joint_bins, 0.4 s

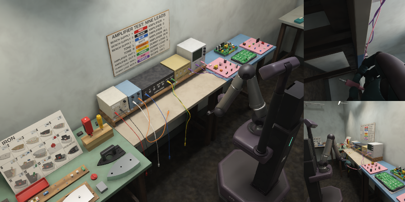R joints -21 24 10 136 -84 84 121, 378 -65 740, -3 -78 -63, 77 -42 48, 0, tips 18 35 106, 19 56 108, 7 45 63, -10 43 56, -22 42 51. Torso joints 416. Base. Camera -496 1310 2113, 60 -46 -65, -65 -76 -6

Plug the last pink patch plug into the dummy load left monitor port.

136 83 126 93 165 125 95 0 128 128 128 128 128 128 128 128 128 128 128 128 128 128 128 128 128 128 128
